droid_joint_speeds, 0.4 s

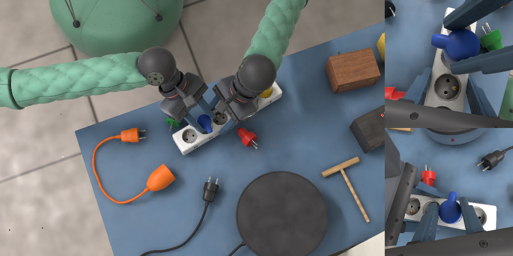R joints 80 30 -76 103 -124 72 45, 869 36 894, 55 30 -78, 47 -88 0, 35. L joints 56 27 -40 93 -104 93 -33, 863 72 835, 7 -52 -85, -99 -14 0, 54. Torso joints 497. Camera 1304 -104 2395, -28 7 -96, 39 92 -5

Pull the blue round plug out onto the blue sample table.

[0.10, -0.02, 0.05, -0.20, 0.45, 0.18, -0.20, 1.00, 0.01, 0.00, 0.00, 0.00, 0.01, 0.01, 0.01, 0.60, 0.001]
